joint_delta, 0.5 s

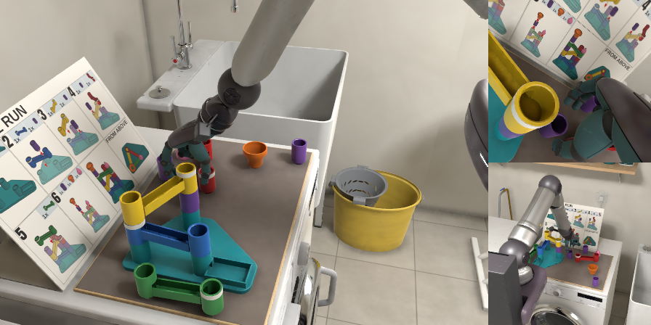R joints 10 62 0 91 0 -9 0, 639 -84 942, -1 0 -100, 98 -17 -1, 55, tips 15 12 124, 24 81 126, 6 81 125, -10 40 66, -21 39 59. Torso joints 879. Base. Camera 376 647 1505, 16 -81 -57, -98 -18 -2

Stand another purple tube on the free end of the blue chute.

R493538494485505471501487t500506500i500492500m500493500r500500500l500500500 B500500500
